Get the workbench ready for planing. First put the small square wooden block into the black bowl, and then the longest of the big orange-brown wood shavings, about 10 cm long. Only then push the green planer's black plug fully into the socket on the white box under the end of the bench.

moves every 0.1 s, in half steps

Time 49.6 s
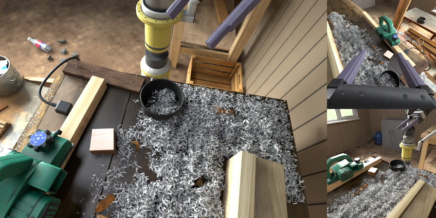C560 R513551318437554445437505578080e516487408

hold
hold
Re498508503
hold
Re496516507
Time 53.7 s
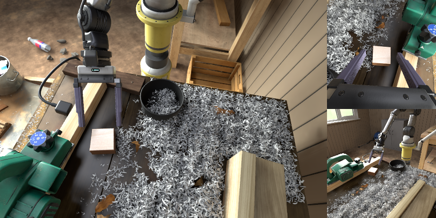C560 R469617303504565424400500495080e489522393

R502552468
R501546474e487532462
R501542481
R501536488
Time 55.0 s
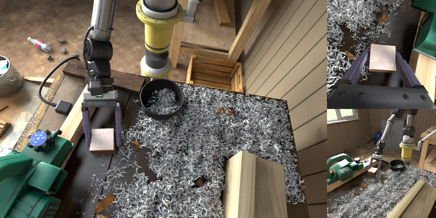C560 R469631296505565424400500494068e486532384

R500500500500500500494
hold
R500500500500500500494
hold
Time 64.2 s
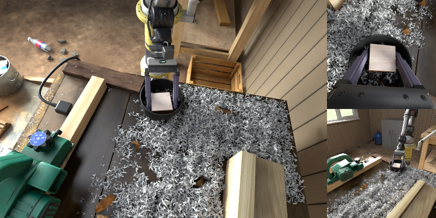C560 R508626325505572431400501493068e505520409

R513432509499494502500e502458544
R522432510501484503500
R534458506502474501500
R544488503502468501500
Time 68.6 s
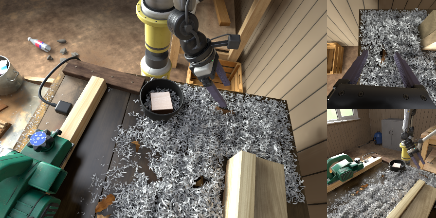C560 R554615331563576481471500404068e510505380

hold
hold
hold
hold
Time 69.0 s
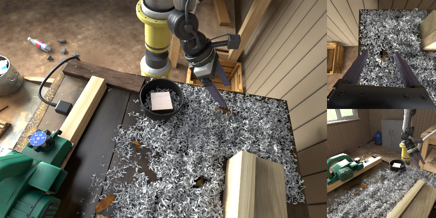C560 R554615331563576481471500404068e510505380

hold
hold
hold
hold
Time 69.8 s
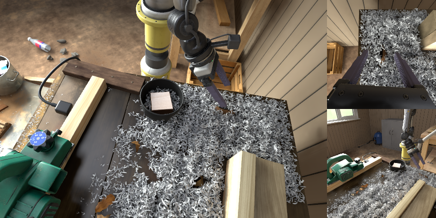C560 R554615331563576481471500404068e510505380

hold
hold
hold
hold
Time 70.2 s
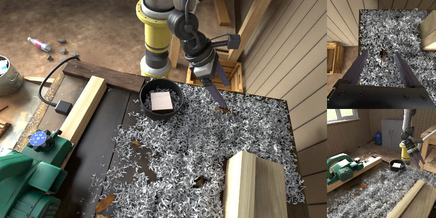C560 R554615331563576481471500404068e510505380

hold
R500504500500498500497
R501522498498496496500
R503540495497496491500
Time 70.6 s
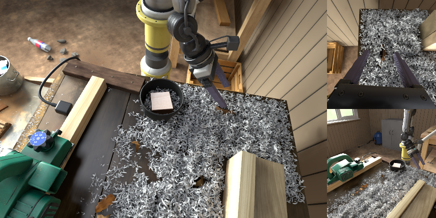C560 R555617331564575481472500404065e510507379

R503548495498496492500
R503550495499498494500
R505548496498498496500
R504542498
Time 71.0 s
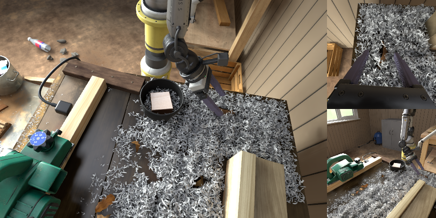C560 R556628330568571482474500403065e510517371

R503536499
R503532499
R501518498
R500506500
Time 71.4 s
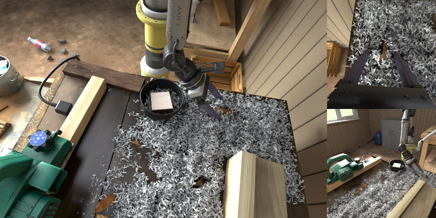C560 R556634330568571482475500403065e511522367

hold
R500504500500500500492
hold
hold
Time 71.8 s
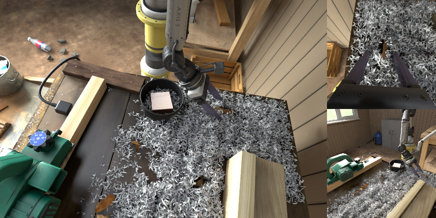C560 R556634330569570482475500403057e510522367

R500504500499502502492
hold
R501504498501500503492
hold
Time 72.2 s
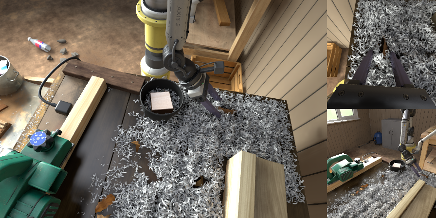C560 R556634330568571482475500403042e511522367

R500504500500500500492
hold
R500504500500502500492
hold
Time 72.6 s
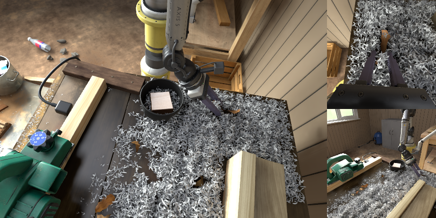C560 R556634330569570482474500403027e510522367

R500504500499500502492
hold
R501504498502500501492
hold
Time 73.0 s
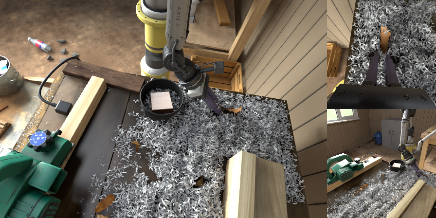C560 R556634330569570482475500403011e510522367

R500504500499500502496
hold
R501504503500500500497
hold
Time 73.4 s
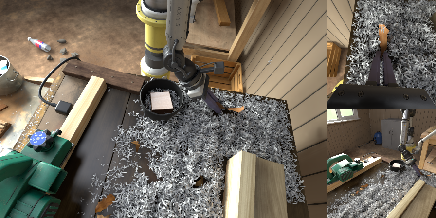C560 R556634330569570481474499403005e510522367

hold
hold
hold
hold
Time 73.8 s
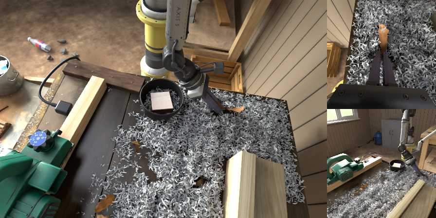C560 R556634330569570481474500403005e510522367

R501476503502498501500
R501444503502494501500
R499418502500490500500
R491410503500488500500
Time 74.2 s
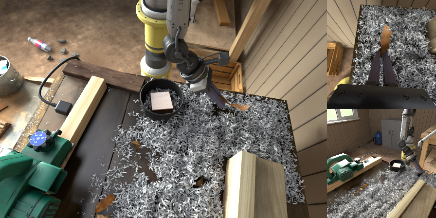C560 R556623330569571485478500402006e510514372

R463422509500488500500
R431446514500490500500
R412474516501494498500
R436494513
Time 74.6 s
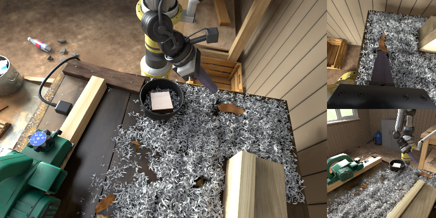C560 R542611333570570489485500401000e501505379

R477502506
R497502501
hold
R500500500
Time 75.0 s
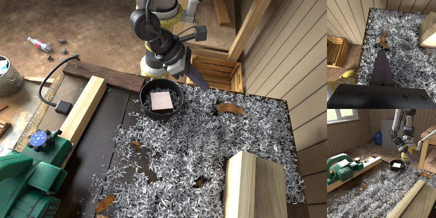C560 R539611334570570490485500401000e500505379

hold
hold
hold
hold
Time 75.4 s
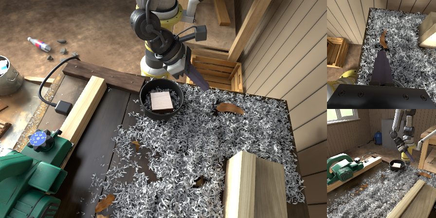C560 R539611334570570490485500401000e500505379

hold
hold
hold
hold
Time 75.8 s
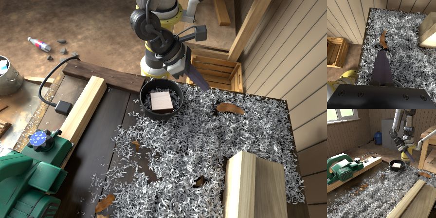C560 R539611334570570490485500401000e500505379

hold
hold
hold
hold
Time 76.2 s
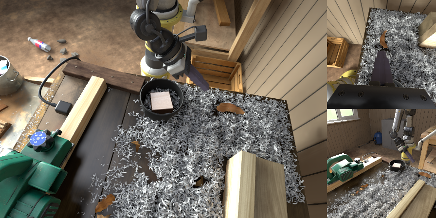C560 R539611334570570490485500401000e500505379

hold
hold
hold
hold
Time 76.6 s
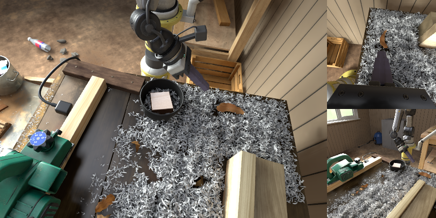C560 R539611334570570490485500401000e500505379

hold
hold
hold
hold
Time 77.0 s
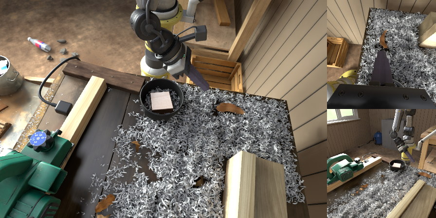C560 R539611334570570490485500401000e500505379

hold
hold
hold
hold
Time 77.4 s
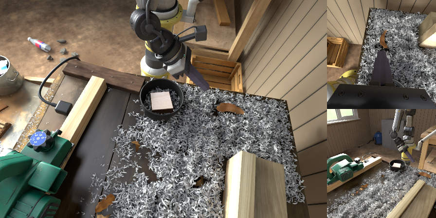C560 R539611334570570490485500401000e500505379

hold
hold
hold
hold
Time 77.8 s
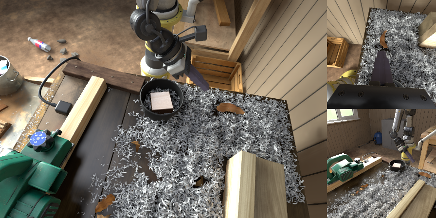C560 R539611334570570490485500401000e500505379

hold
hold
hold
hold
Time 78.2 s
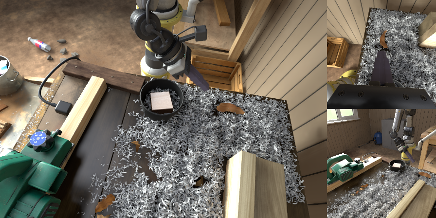C560 R539611334570570490485500401000e500505379

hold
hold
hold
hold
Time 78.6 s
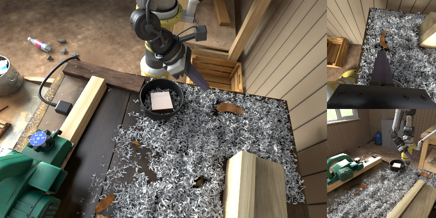C560 R539611334570570490485500401000e500505379

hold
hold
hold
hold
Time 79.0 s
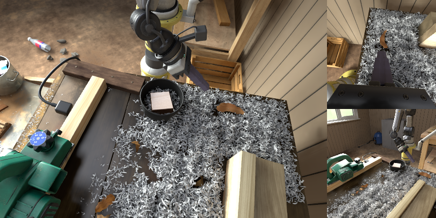C560 R539611334570570490485500401000e500505379

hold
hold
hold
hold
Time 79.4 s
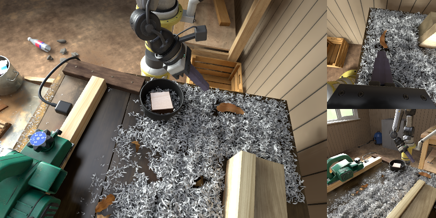C560 R539611334570570490485500401000e500505379

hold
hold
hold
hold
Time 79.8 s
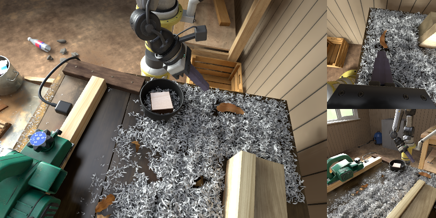C560 R539611334570570490485500401000e500505379

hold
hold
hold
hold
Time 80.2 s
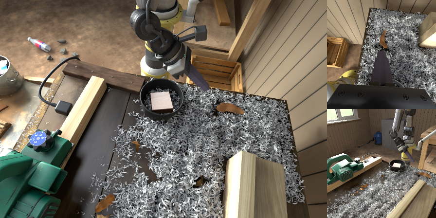C560 R539611334570570490485500401000e500505379

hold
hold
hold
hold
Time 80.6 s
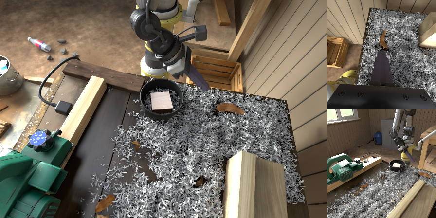C560 R539611334570570490485500401000e500505379

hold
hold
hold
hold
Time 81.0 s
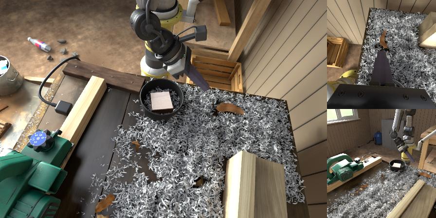C560 R539611334570570490485500401000e500505379

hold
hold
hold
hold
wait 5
